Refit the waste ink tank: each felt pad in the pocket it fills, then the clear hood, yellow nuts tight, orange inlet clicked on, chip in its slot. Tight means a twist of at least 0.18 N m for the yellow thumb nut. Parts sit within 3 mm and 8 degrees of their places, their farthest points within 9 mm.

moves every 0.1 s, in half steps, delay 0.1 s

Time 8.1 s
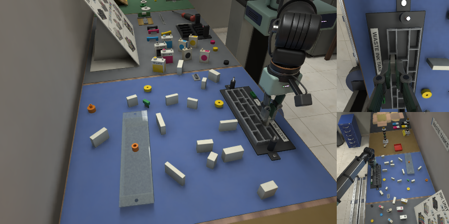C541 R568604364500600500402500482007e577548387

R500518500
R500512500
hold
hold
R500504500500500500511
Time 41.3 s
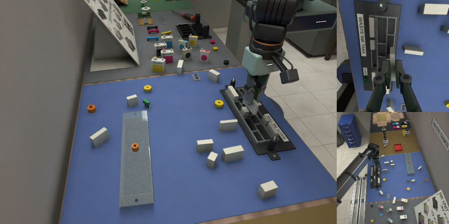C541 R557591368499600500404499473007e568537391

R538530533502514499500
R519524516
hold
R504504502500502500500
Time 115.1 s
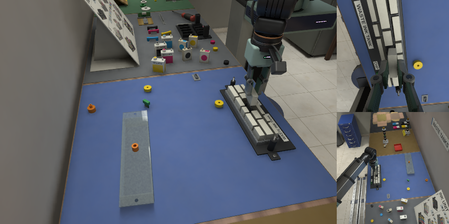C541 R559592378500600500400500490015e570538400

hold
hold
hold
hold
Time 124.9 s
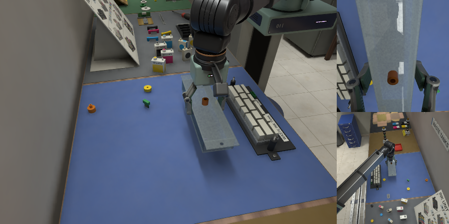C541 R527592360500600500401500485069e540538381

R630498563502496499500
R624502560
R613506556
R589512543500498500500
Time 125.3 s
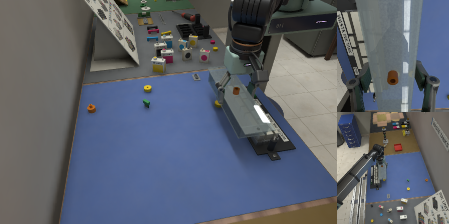C541 R548592370500600500401500483069e560538392

R563516531
hold
R515508508
hold
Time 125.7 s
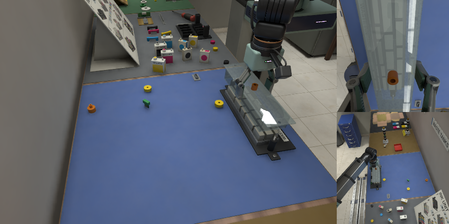C541 R559594376500600500402500482069e571540398

R503500500
hold
hold
R500510500
R500522500
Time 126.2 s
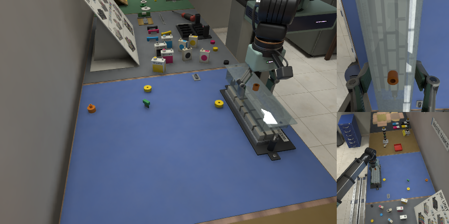C541 R560594376500600500402500482069e571540399

R500536500
R500540500
R500540500
R500536500
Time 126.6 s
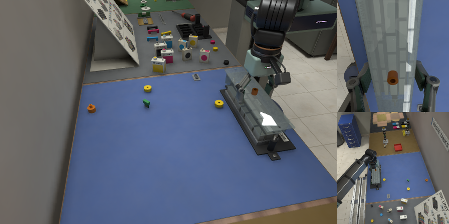C541 R560599376500600500402500482069e571544399

R500530500
R500526500
R500524500
R500522500
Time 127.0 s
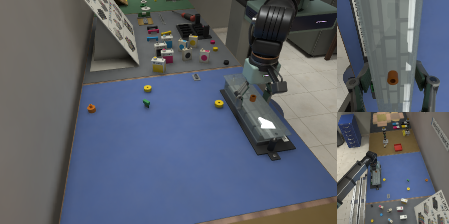C541 R560604376500600500402500482069e571549399

R500522500
R500520500
hold
hold
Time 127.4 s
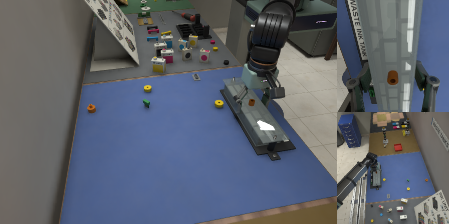C541 R560608376500600500402500482069e571552399

hold
R500502500500500500515
hold
R500500500
R500496500
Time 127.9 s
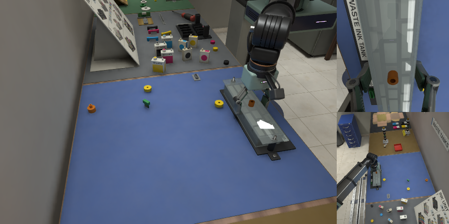C541 R560609376500600500402500482071e571553399

R500478500
R498458501500496500500
R487436509500478500500
R470426520500452500500
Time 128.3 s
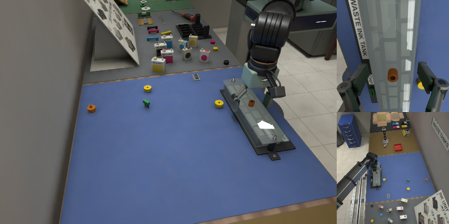C541 R560606376500600500402500482084e571550399

R449438533500424500500
R433458544500402500460
R424484549500392500460
R424500549500390500460
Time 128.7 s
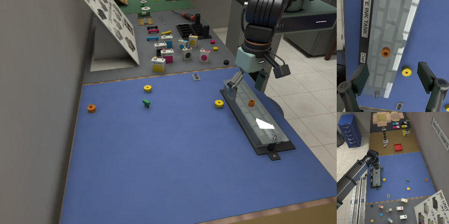C541 R554596381500600500413500450084e566542402

R434516543500398500464
R448528534500412500500
R468532522500430500500
R482530513501450502500
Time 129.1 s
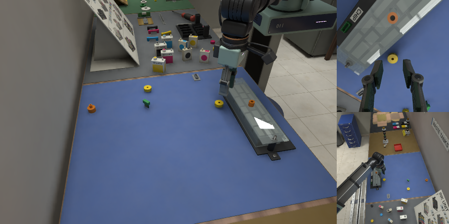C541 R543597388500600500454500411036e556543408

R494522505501470502500
hold
R500504500500494500500
hold
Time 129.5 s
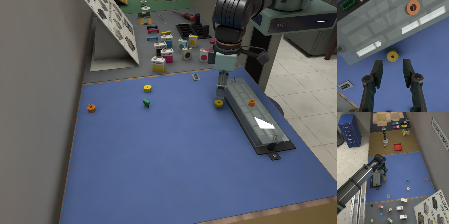C541 R540601389500600500475500403036e554546410

hold
hold
R500500500500494500508
R500502500500488500500
R500504500500484500500
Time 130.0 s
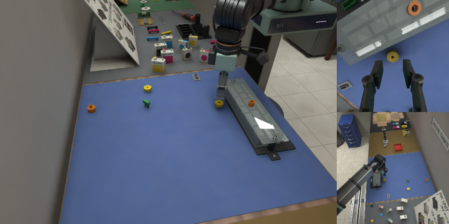C541 R541601389500600500476500403036e554546410

R500508500500484500500
R500522500500488500500
R500536500
R500548500
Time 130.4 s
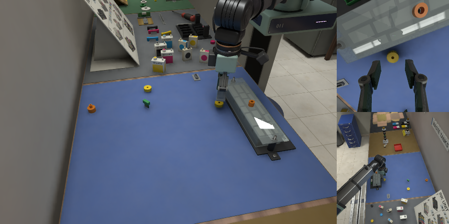C541 R541603389500600500484500401044e554548410

R500550500
R500542500
R500530500500500500477
R500518500
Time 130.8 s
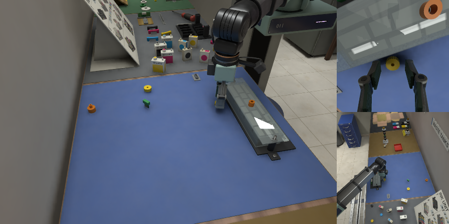C541 R541610389500600500485500401044e554554410

hold
R500504500
hold
hold
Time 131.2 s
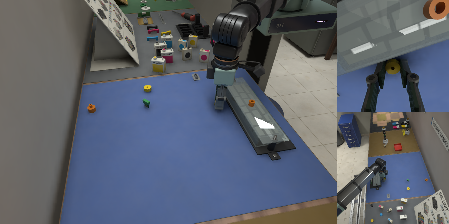C541 R540612389500600500485500401026e554556410

R500502500500500500493
R500502500500500500504
hold
hold
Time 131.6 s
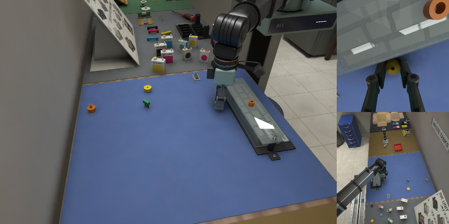C541 R540612389500600500485500401025e554556410

R498482501
R501458504500496500500
R509422513500474500500
R520400527500448500500
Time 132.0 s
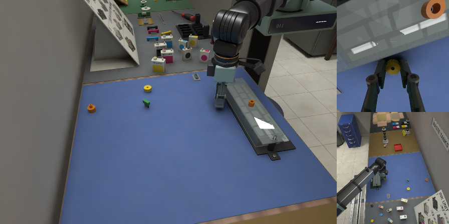C541 R540610389500600500486500401026e554554410

R538408551500422500500
R553432575500404500500
R561462584500404500500
R559484581500412500500
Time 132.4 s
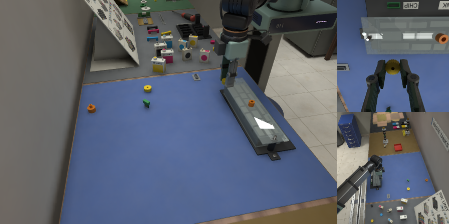C541 R546595398500600500528500404026e559542416

R546500563500432500500
R532508544500452500500
R518510524500472500500
R508510512502486499500
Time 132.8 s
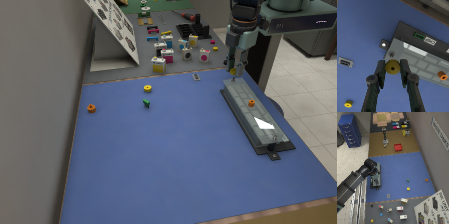C541 R554595408500600500561500421026e567541428

hold
hold
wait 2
R500506500
R500512500
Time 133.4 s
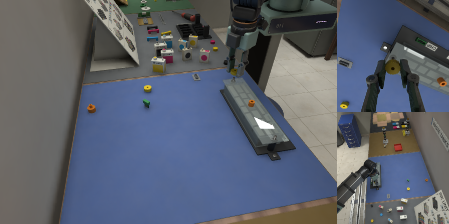C541 R554596409500600500564500423026e568542429

R500516500
R500518500
R500520500
R500520500
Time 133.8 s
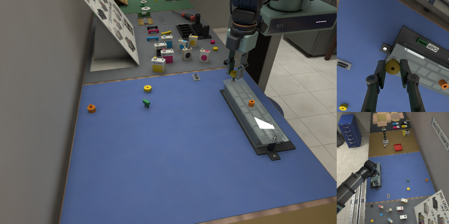C541 R554598409500600500564500423026e568544429

R500516500
hold
hold
hold
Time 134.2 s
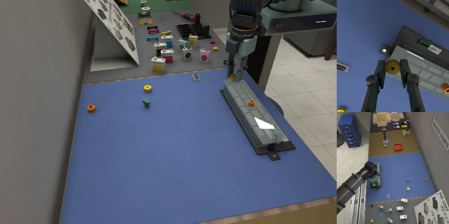C541 R554600409500600500564500423026e568546429

R500504500498516501500
R500504500498536501506
R500506500500572500500
R500506500500604500500
R500506500500628500500
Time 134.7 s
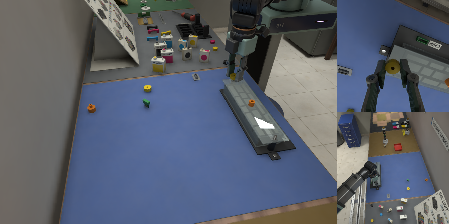C541 R554600409500600500551500414026e568546429

R500504500500640500500
R500504500500646500500
R500504500500648500500
R500504500500648500500
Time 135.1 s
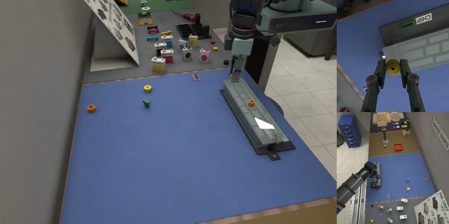C541 R554600409500600500481500402026e568546429

R500504500500646500500
R500504500500646500500
R500504500500646500500
R500504500500648500500
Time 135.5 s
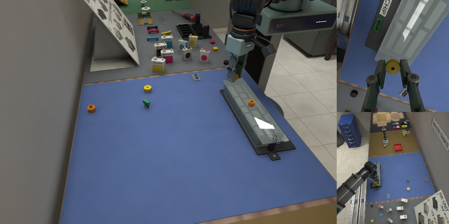C541 R554600408500600500417500445026e568546429

R500504500500648500500
R500504500500648500500
R501504502500646500500
R501504502500646500500
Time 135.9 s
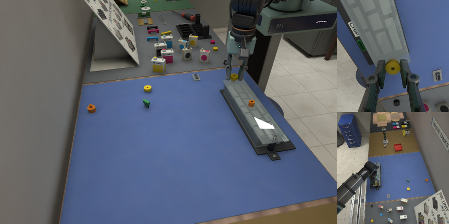C541 R554600408500600500402500521026e568546429

R501504502500646500500
R501504502500648500500
R501504502500648500500
R501504502500648500500
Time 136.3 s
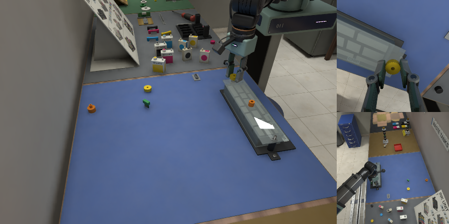C541 R554600409500600500447500585026e568546429

R501504502500646500500
R500504500500646500500
R500504500500646500500
R500504500500648500500
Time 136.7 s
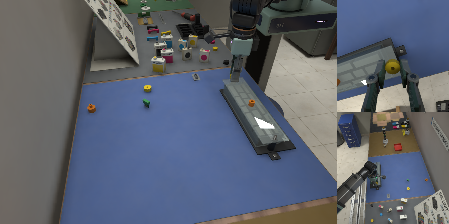C541 R554600409500600500523500597026e568546429

R500504500500648500500
R500504500500648500500
R500504500500646500500
R500504500500646500500
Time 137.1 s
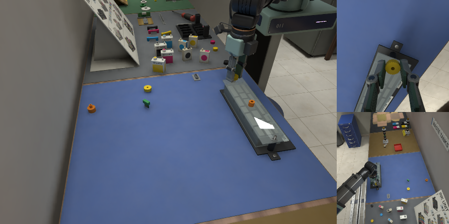C541 R554600409500600500586500551026e568546429

R500504500500640500500
R500504500500604500500
hold
hold
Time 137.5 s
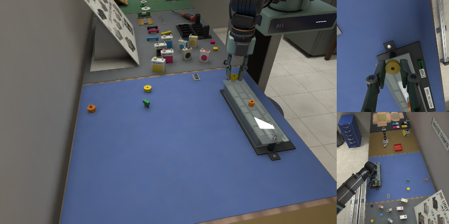C541 R554601409500600500598500480026e568546429

hold
hold
hold
R500500500
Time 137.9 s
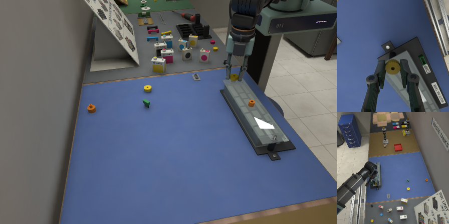C541 R554601409500600500595500469026e568546429

hold
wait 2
R500502500500456500510
R500502500500410500509
R500504500500372500500
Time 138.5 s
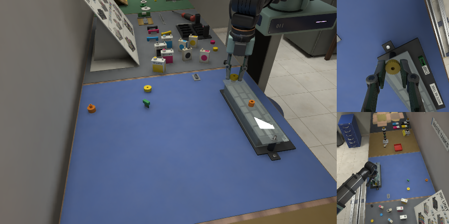C541 R554601409500600500598500479026e568546429

R501504502500358500500
R501502502500352500500
R500500500500350500500
R500500500500350500500
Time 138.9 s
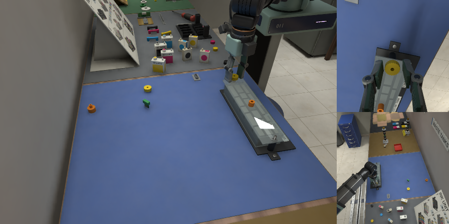C541 R554601409500600500585500553035e568546429

R500500500500350500500
R500500500500350500500
R500500500500350500500
R500500500500350500500
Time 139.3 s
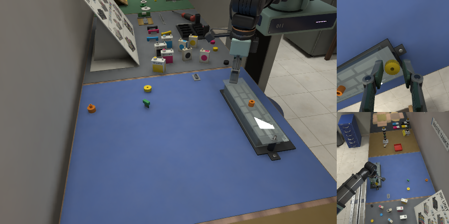C541 R554601409500600500519500598035e568546429

R500500500500350500500
R500500500500350500500
R500500500502350499500
R500500500502350499500
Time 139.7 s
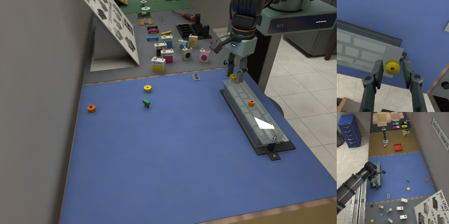C541 R554601409500600500441500581035e568546430

R500500500500350500500
R500500500500350500500
R500500500500350500500
R500500500500350500500
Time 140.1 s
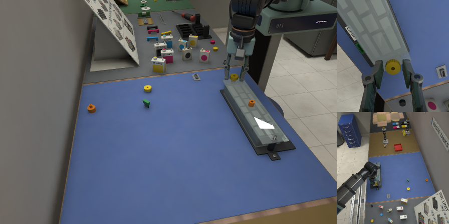C541 R554601409500600500401500512035e568546429

R500500500500350500500
R500500500500352500500
R500500500500352500500
R500500500500350500500
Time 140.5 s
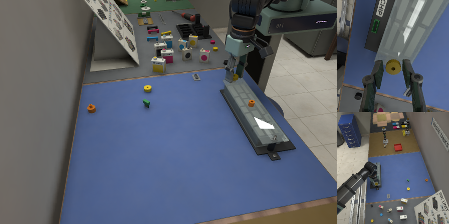C541 R554601409500600500424500436035e568546429

R500500500500350500500
R500500500500350500500
R500500500500350500500
R500500500500350500500
